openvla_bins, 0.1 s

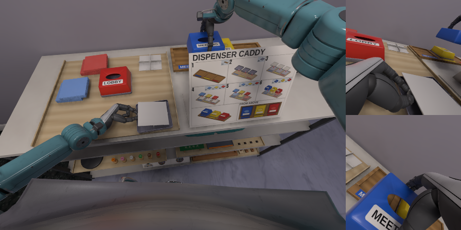R 142 -319 605, 0 51 86, -8 -86 51, 96, tips 16 -23 117, 22 115 120, 4 115 121. L -160 0 608, 85 13 52, 17 85 -50, 2, tips 15 -34 124, 16 -60 125, 7 -43 73. Base. Camera 565, 0 -51 -86

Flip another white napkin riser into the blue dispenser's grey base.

128 128 128 128 128 128 255 128 128 128 128 128 128 128 128 128 123 129 127 129 126 130 0 128 128 128 128 128 128 128 128 127 128 128 128
